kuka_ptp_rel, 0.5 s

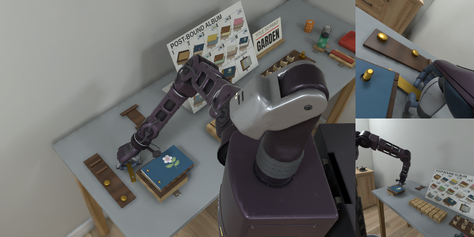R joints 29 69 -84 80 -67 0 140, 377 -379 803, 0 0 -100, 95 32 0, 6, tips 14 25 91, 15 52 92, 5 37 54, -9 35 48, -18 35 44. Torso joints 803. Base. Camera 214 313 1895, -1 -64 -77, -100 2 0

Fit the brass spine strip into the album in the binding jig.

PTP_REL {A1 -6.10, A2 -1.43, A3 8.54, A4 -1.87, A5 -0.14, A6 2.66, A7 -2.77}
GRIP(10.0)
SET_thumb({thumb_x -1.0, thumb_y -9.1, thumb_z 2.1})
SET_index({index_x -1.2, index_y 8.0, index_z 2.2})
